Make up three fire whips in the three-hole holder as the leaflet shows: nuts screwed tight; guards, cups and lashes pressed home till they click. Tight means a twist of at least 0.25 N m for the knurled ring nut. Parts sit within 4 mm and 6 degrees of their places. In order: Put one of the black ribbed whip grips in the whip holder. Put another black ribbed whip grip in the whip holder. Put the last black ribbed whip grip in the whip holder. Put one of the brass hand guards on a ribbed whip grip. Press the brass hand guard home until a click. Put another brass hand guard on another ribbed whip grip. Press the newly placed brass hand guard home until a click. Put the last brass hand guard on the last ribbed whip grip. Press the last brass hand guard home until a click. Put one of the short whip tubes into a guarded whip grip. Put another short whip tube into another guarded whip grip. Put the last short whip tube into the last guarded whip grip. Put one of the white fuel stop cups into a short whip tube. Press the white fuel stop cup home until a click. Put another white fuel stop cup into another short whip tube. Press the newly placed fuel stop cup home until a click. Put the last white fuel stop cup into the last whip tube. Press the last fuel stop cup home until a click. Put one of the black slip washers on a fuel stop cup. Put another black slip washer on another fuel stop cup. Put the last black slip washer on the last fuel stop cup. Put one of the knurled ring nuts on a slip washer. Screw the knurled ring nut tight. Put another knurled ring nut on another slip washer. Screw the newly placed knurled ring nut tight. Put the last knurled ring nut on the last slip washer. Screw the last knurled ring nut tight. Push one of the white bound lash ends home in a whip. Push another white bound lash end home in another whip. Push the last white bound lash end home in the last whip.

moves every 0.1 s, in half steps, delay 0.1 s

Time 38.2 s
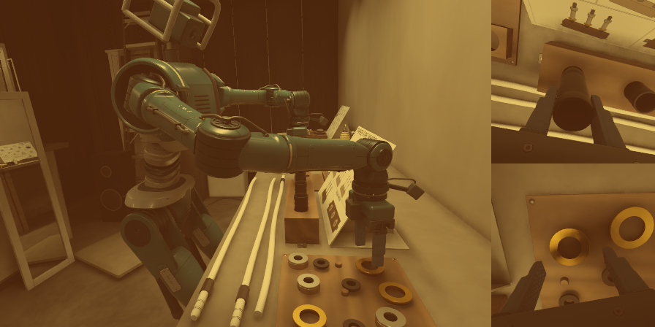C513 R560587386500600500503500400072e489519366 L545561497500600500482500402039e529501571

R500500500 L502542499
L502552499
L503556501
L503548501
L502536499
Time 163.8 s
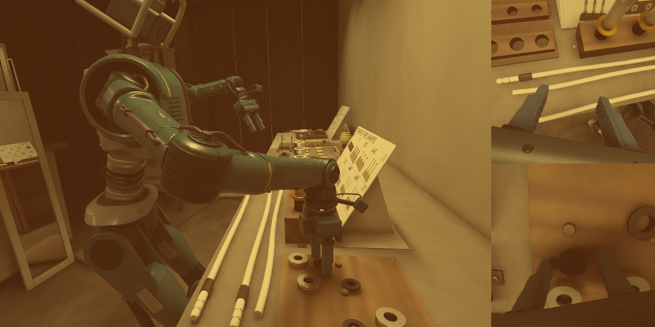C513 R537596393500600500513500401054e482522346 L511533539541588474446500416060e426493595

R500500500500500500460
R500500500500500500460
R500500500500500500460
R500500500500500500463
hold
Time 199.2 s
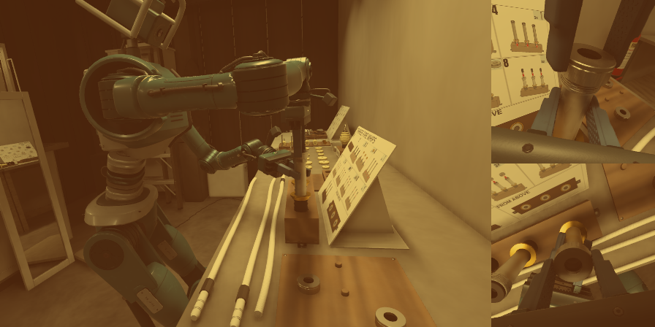C513 R535540439500600499455500411045e507496371 L537554437562522425423500436032e460561537

R501508502503606501500
R501508502503608501500
R501508502503608501500
R501508502500598500500
R501508502500558500500
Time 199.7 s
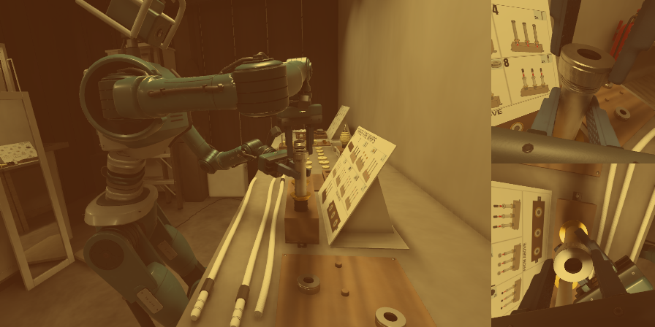C513 R535540439500600500401500490045e507496371 L537554437562522425423500436032e460561537

hold
R500508500
hold
R500508500500502500510
R501508502500502500509
hold
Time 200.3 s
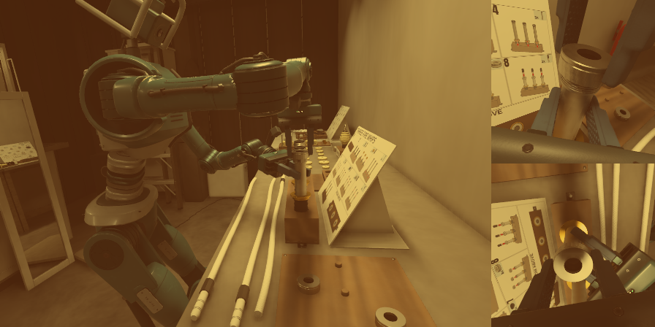C513 R535541439500600500400500507046e507496371 L537554437562522425423500436032e460561537

hold
R499500498500490500500e500492496
R499498498500450500500
R500496500500410500500
R500496500500396500500
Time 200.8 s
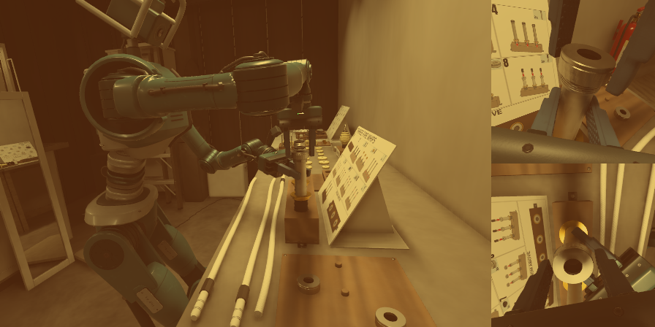C513 R535541439500600500400500490054e507496371 L537554436562522425423500436032e460561537

R500496500500394500500
R499496498500392500500
R499498498500392500500
R500500500500394500500
R500500500499394498500
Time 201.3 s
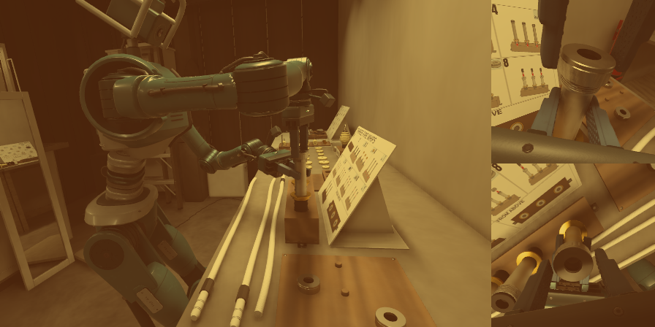C513 R535540439500600500456500410054e507496370 L537554437562522425423500436032e460561537

R500500500499392498500
R500500500500392500500
R500500500500394500500
R500500500500394500500e501494497
R500500500500394500500
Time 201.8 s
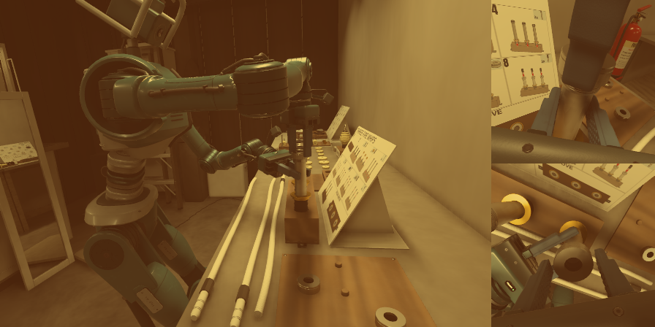C513 R535540439500600500554500416054e507497371 L537554437562522425423500436032e460561537

R500500500500394500500
R500500500500392500500
R500500500500392500500
R500500500500394500500
R500500500500394500500
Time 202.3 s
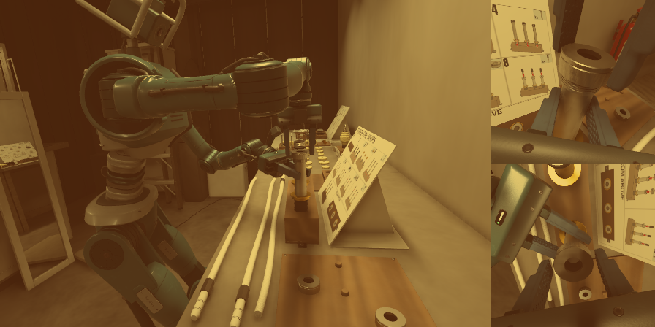C513 R535540439500600500600500502054e507496371 L537554437562522425423500436032e460561537

R500500500500392500500
R500500500500392500500
R500500500500394500500
R500500500500394500500
R500500500500394500500e501492497
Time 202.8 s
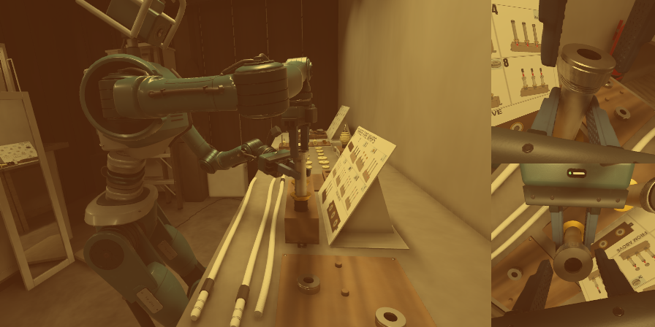C513 R535540439500600500550500586054e507497371 L537554437562522425423500436032e460561537

R500500500499392498500
R500500500499392498500
R500500500500394500500
R500500500500394500500
R500500500500404500500
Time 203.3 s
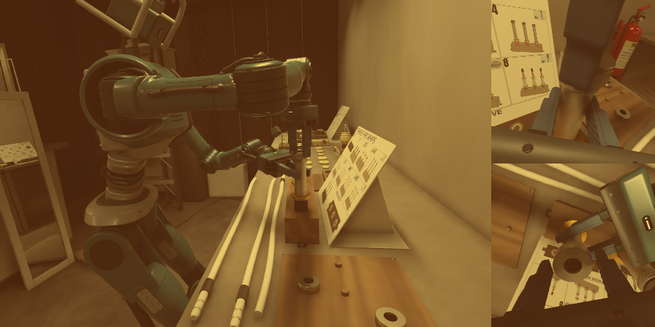C513 R535540439500600500452500588054e507496370 L537554437562522425423500436032e460561537

R500500500500442500500
hold
hold
R500500500500500500460
R500500500500500500460
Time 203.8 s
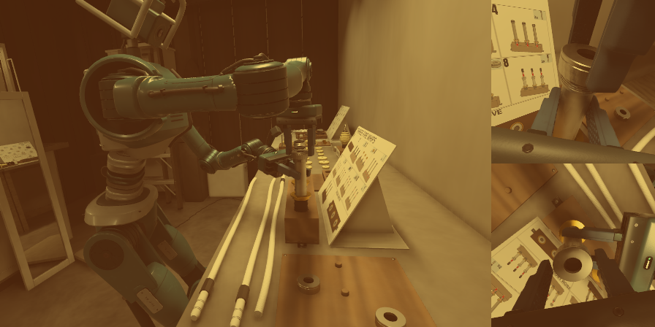C513 R535540439500600500418500558054e507497370 L537554437562522425423500436032e460561537

R500500500500500500460
R500500500500500500460
R500500500500500500490
R500500500500528500490
R500500500500572500490
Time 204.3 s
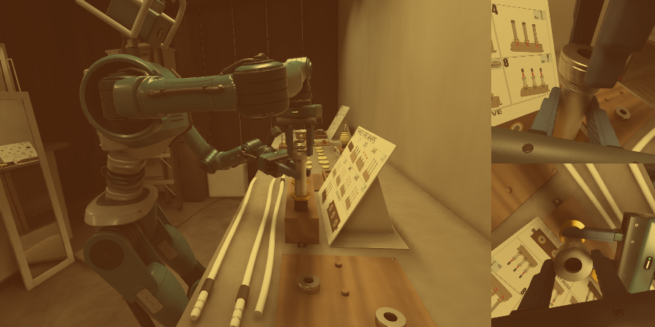C513 R535540439500600500418500557045e507497370 L537554437562522425423500436032e460561537

R500500500500600500500
R500500500500606500500
R498500501501606502500
R498500501501608502500
R500500500501608502500e501496502
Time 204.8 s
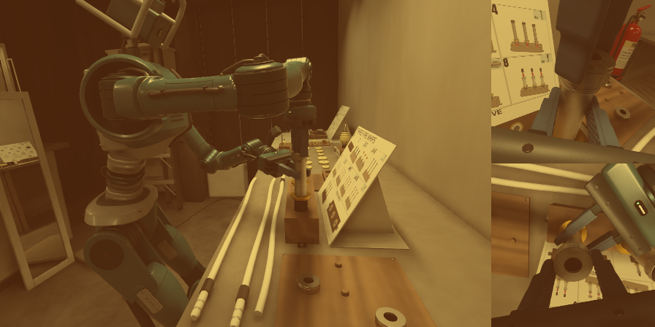C513 R535540439500600500491500600045e507497371 L537554437562522425423500436032e460561537

R500500500500606500500
R500500500500606500500
R500500500500606500500
R500500500500606500500
R500500500500608500500
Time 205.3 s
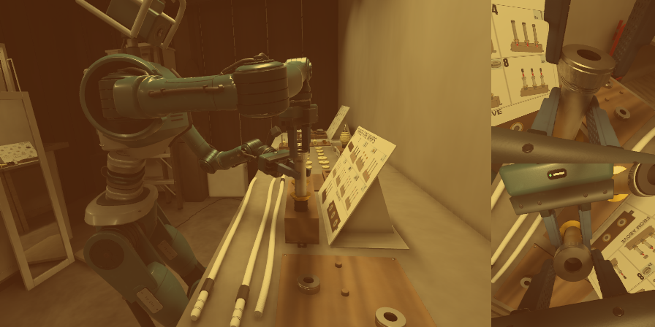C513 R535541439500600500580500560045e507497371 L537554437562522425423500436032e460561537

R498500501500608500500e501492497
R498500501503606501500
R500500500503606501500
R500500500501606502500
R500500500501606502500
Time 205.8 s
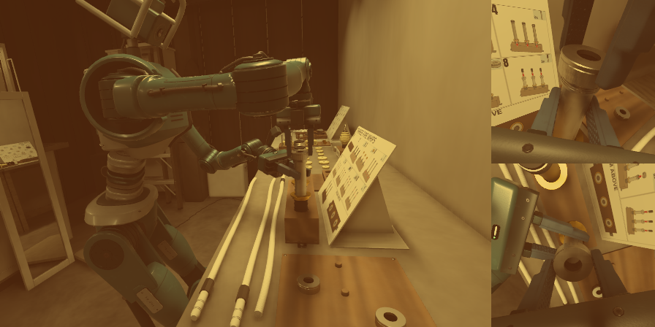C513 R535541439501600500589500454045e507496370 L537554437562522425423500436032e460561537

R498500501501608502500
R498500501501608502500
R498500501501606502500
R501500502501606502500
R500500500503606501500
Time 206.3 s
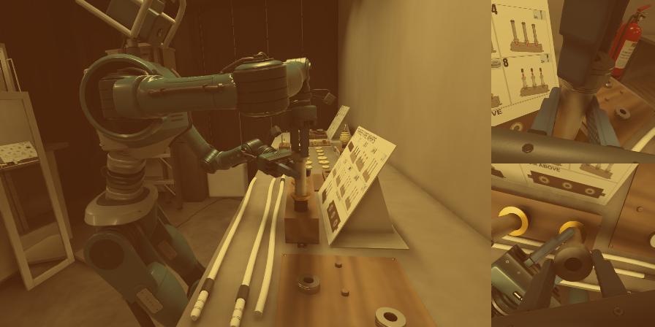C513 R535541439500600499517499401045e507496370 L537554436562522425423500436032e460561537

R500500500503608501500
R500500500502608499500
R501500502500606500500e501494497
R501500502500606500500
R500500500502606499500
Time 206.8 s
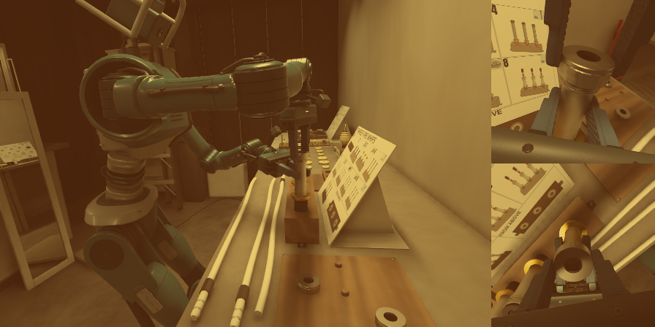C513 R535541439500600499419500442045e507496371 L537554437562522425423500436032e460561537

R500500500502606499500
R500500500500580500500
R500500500500536500500
hold
hold
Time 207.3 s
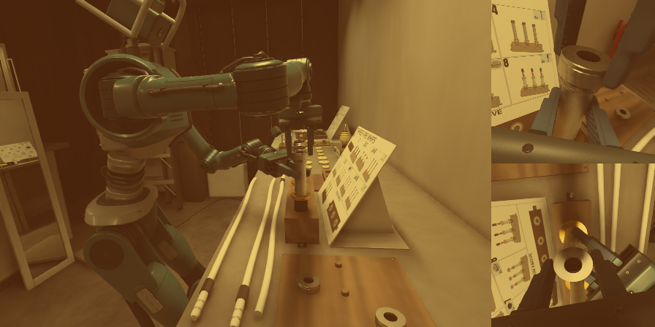C513 R535541439500600500400500505045e507496370 L537554437562522425423500436032e460561537

R500500500500500500510
R500500500500500500508
hold
hold
R500500500500490500500
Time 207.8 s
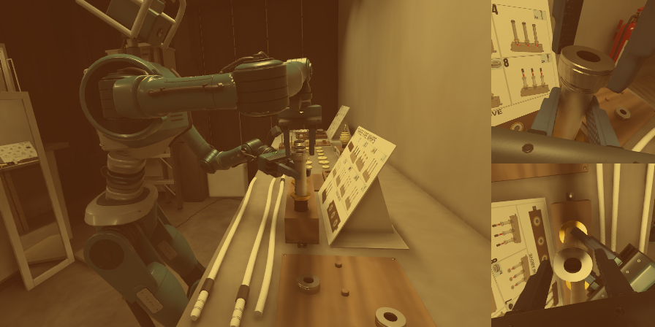C513 R535541439500600500400500505053e507496370 L537554437562522425423500436032e460561537

R500500500500450500500
R500500500500410500500
R500500500500396500500
R500500500500394500500
R500500500499394498500
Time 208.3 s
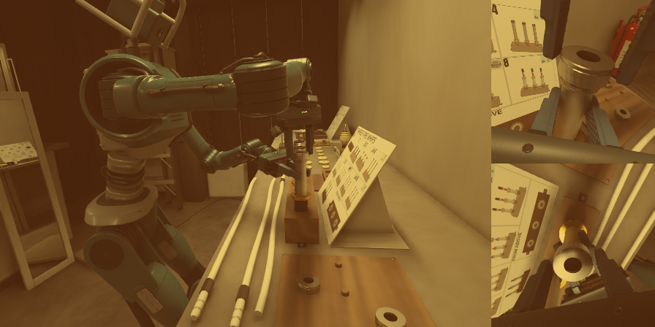C513 R535541439500600500419500442053e507497370 L537554437562522425423500436032e460561537

R500500500499394498500
R500500500500392500500e501494497
R500500500500392500500
R500500500500394500500
R500500500500394500500
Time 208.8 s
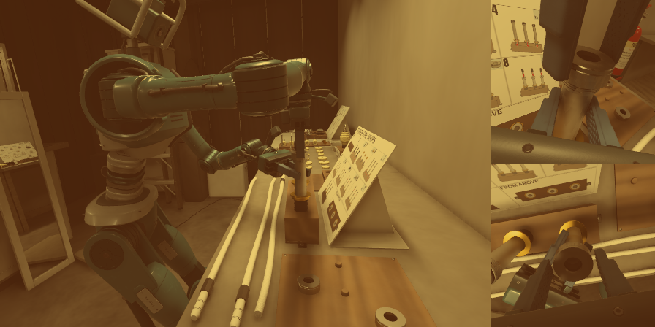C513 R535541439500600500497500400053e507496370 L537554437562522425423500436032e460561537

R500500500500394500500
R500500500500392500500
R500500500500392500500
R500500500500394500500
R500500500500394500500
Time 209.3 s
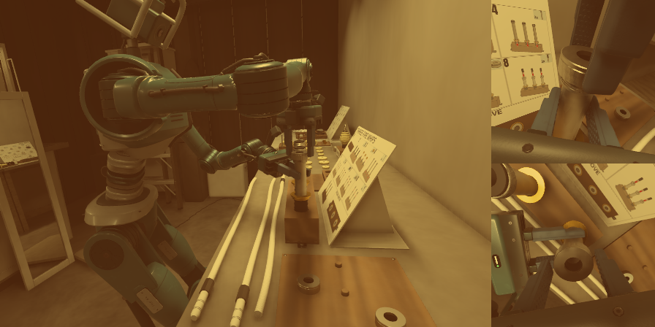C513 R535541439500600500584500446053e507497371 L537554437562522425423500436032e460561537

R500500500500394500500
R500500500502394499500
R500500500502394499500e500492496
R500500500499394498500
R500500500499392498500
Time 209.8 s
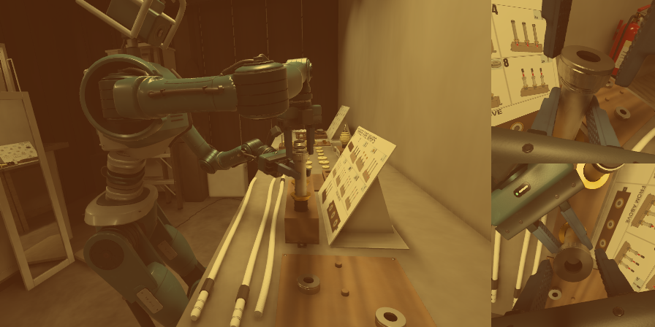C513 R535541439500600500590500543053e507496370 L537554437562522425423500436032e460561537

R500500500500392500500
R500500500500394500500
R500500500500394500500
R500500500499394498500
R500500500499394498500
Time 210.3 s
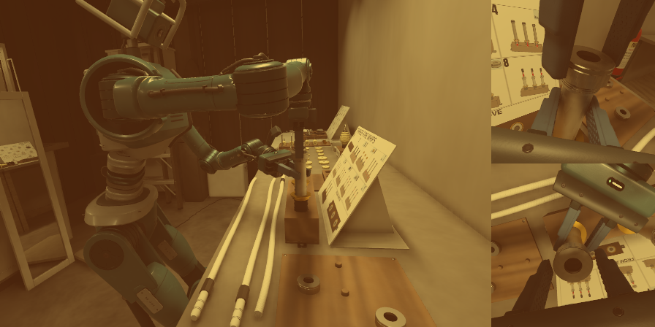C513 R535541439500600500511500599053e507497370 L537554437562522425423500436032e460561537

R500500500500392500500
R500500500498392501500
R500500500498404501500
R500500500500444500500
hold
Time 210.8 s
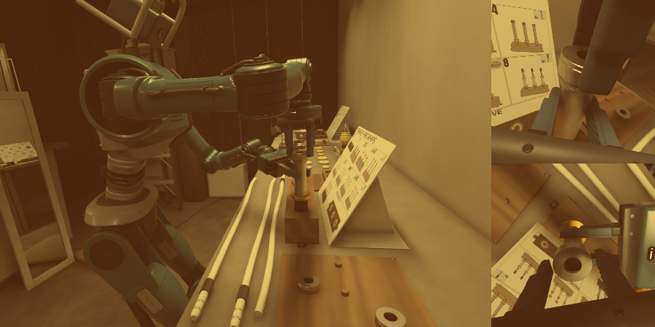C513 R535541439500600500422500563053e507497371 L537554437562522425423500436032e460561537

hold
R500500500500500500460
R500500500500500500460
R500500500500500500460
R500500500500500500460
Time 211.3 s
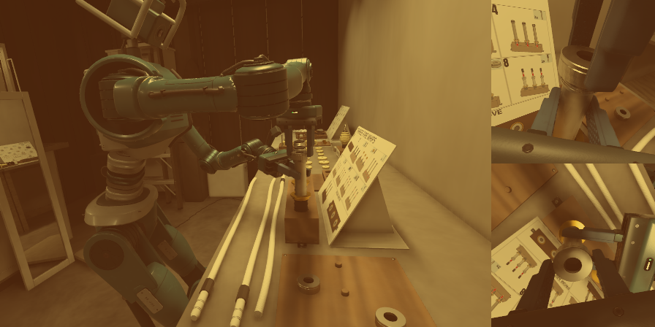C513 R535541439500600500418500557046e507497370 L537554437562522425423500436032e460561537

R500500500500500500490
R500500500500528500490
R500500500500572500490
R500500500500600500500e501490497
R500500500500606500500
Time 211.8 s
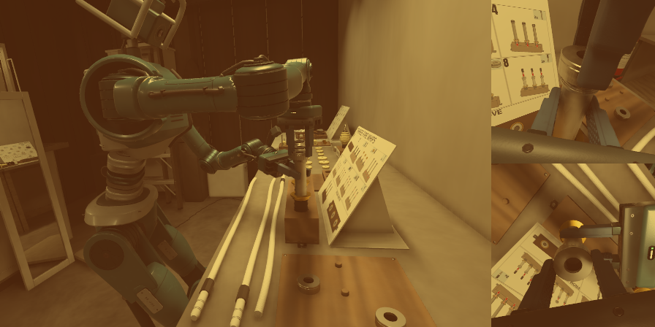C513 R535541439500600500435500576045e507497370 L537554437562522425423500436032e460561537

R500500500500606500500
R500500500500606500500
R500500500501608502500
R500500500501608502500
R500500500500606500500
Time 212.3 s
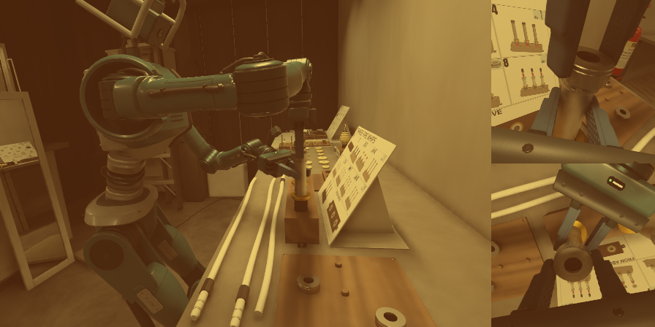C513 R535541439500600500531500595045e507496370 L537554437562522425423500436032e460561537

R498500501500606500500
R498500501500606500500
R500500500500606500500
R500500500501608502500
R500500500501608502500
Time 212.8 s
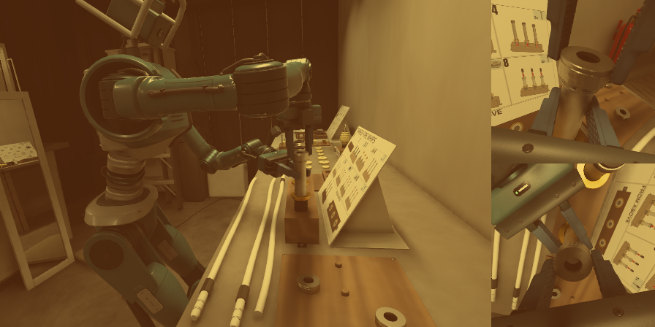C513 R535541439500600500597500524045e507497370 L537554437562522425423500436032e460561537

R500500500500606500500
R498500501500606500500
R498500501501608502500
R500500500501608502500e501492497
R500500500501606502500
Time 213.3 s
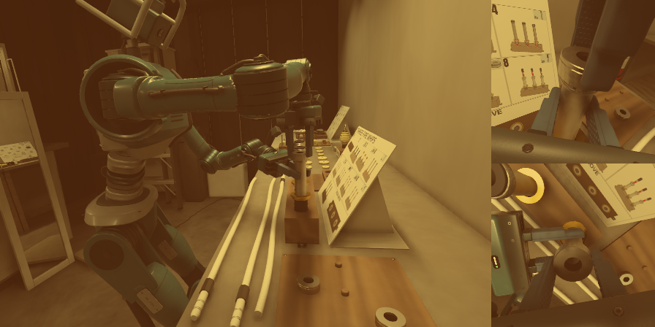C513 R535541439500600500571500429045e507497370 L537554437562522425423500436032e460561537

R500500500501606502500
R500500500501608502500
R500500500502608499500
R500500500502606499500
R500500500501606502500
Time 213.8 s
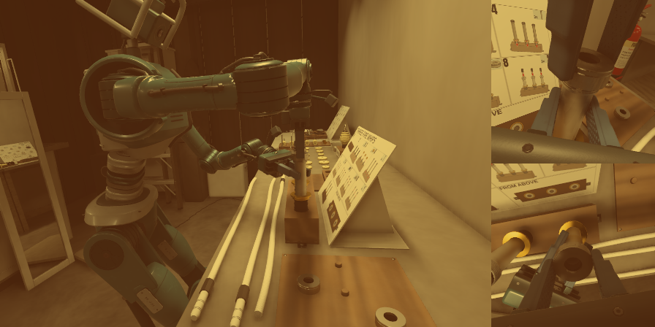C513 R535541439500600500477500403045e507496370 L537554436562522425423500436032e460561537

R501500502501606502500
R500500500500606500500
R500500500500608500500
R500500500502608499500
R500500500500578500500
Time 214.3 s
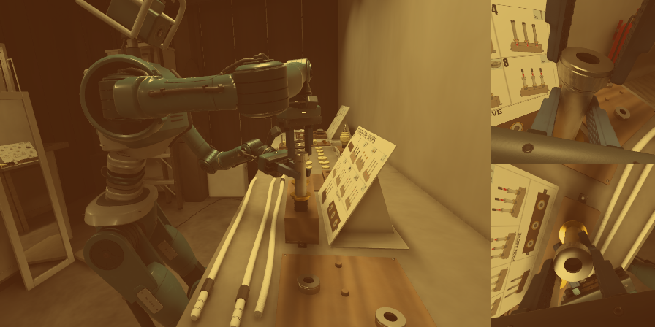C513 R535541439500600500405500469045e507497370 L537554437562522425423500436032e460561537

R500500500500534500500
hold
hold
R500500500500500500510
R500500500500500500509
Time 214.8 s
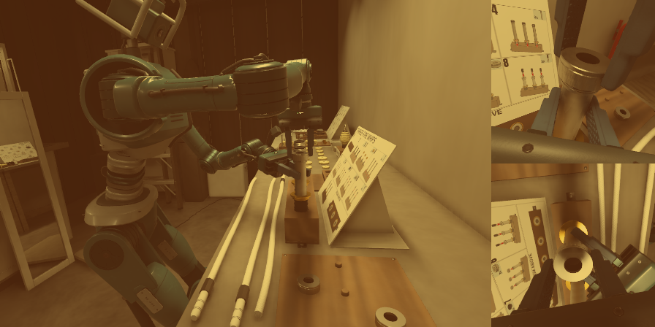C513 R535541439500600500400500504045e507497370 L537554437562522425423500436032e460561537

hold
hold
R500500500500490500500
R500500500500450500500
R500500500500412500500
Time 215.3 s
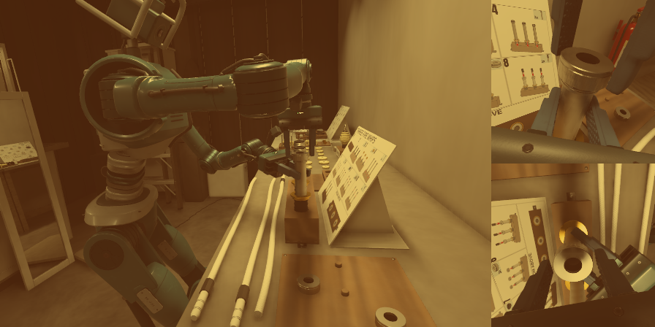C513 R535541439500600500400500501054e507497370 L537554437562522425423500436032e460561537

R500500500500396500500e501492497
R500500500500394500500
R500500500499394498500
R500500500499392498500
R500500500500392500500
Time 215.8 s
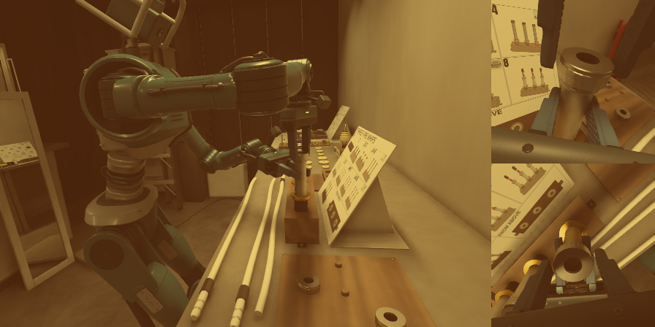C513 R535541439500600500440500420054e507496370 L537554437562522425423500436032e460561537

R500500500500394500500
R500500500500394500500
R500500500500394500500
R500500500500394500500
R500500500500394500500
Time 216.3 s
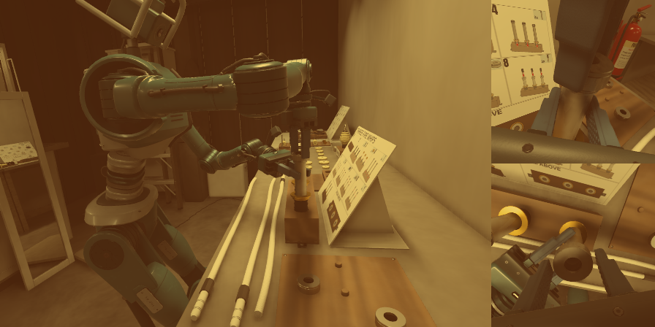C513 R535541439500600500537500407054e507497370 L537554437562522425423500436032e460561537

R500500500500394500500
R500500500500394500500
R500500500500392500500
R500500500500392500500
R500500500500394500500e501492497
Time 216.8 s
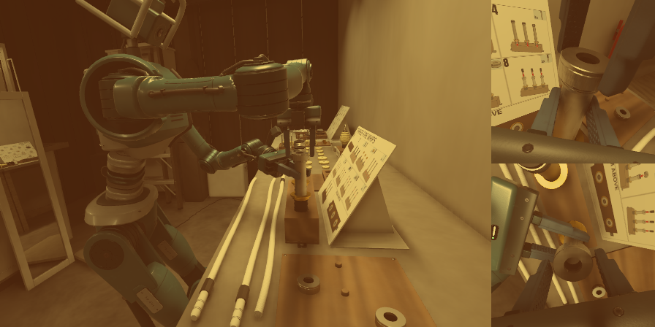C513 R535541439500600500599500483054e507497371 L537554437562522425423500436032e460561537

R500500500500394500500
R500498500500394500500
R500498500500394500500
R500500500500394500500
R500502500500394500500
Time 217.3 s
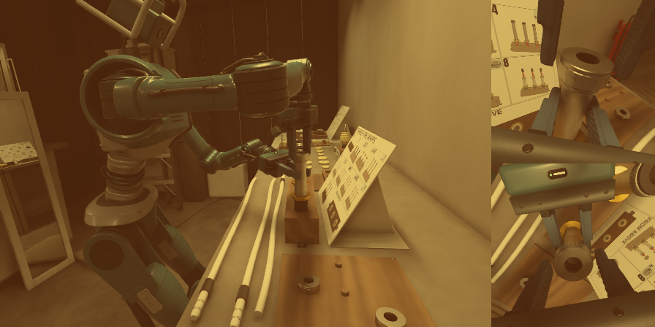C513 R535541439500600500566500575054e507497370 L537554437562522425423500436032e460561537

R500500500500394500500
R500500500500392500500
R500500500500392500500
R500500500500394500500
R500500500500394500500e500496500
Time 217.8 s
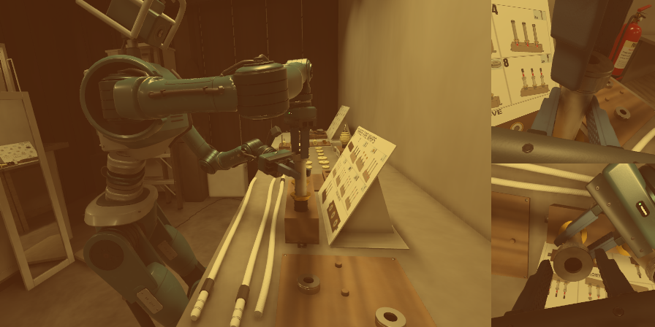C513 R535541439500600500460500592054e507497371 L537554437562522425423500436032e460561537

R500500500499404498500
R500500500501444497500
R500500500500482500500
R500500500
hold
